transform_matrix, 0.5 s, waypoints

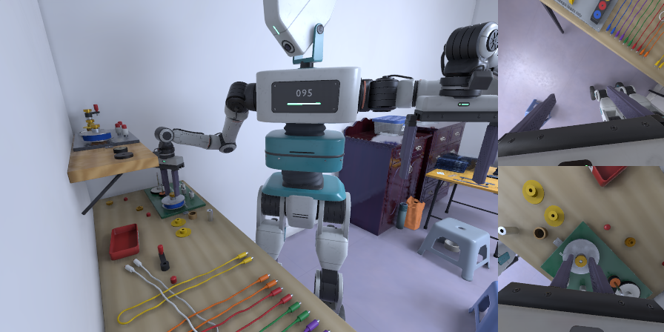R 102 -555 78, 0 0 -100, -7 -100 0, 38. L 349 311 319, 0 0 -100, 0 -100 0, 128. Base. Camera 935 51 515, -91 -27 -32, -28 96 -3
right matrix: 0.997 -0.075 0.003 0.102 -0.075 -0.997 0.000 -0.555 0.003 0.000 -1.000 0.078; gripper: 0.038
left matrix: 1.000 0.001 0.000 0.349 0.001 -1.000 0.000 0.311 0.000 0.000 -1.000 0.319; gripper: 0.128
base: 0.000 0.000 0.000

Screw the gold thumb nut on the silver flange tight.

right matrix: 0.917 0.399 0.002 0.102 0.399 -0.917 0.001 -0.555 0.002 0.000 -1.000 0.078
left matrix: 1.000 0.001 0.000 0.349 0.001 -1.000 0.000 0.311 0.000 0.000 -1.000 0.318
